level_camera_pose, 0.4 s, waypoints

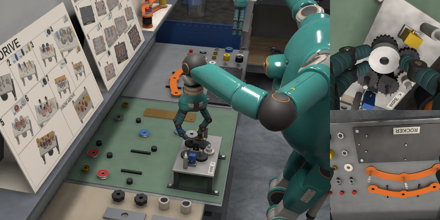R 313 666 1793, 0 100 0, -22 0 -98, 126, tips 0 -75 146, 12 74 147, -12 74 147. L 86 790 1175, 0 100 0, 98 0 22, 33, tips 0 26 145, 12 -24 146, -12 -24 146. Base. Camera 919, 0 52 86, 100 0 0
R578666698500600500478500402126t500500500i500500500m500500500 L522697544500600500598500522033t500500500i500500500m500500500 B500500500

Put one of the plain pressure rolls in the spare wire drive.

L522700544500600500598500522018t500492498i500505498m500508498
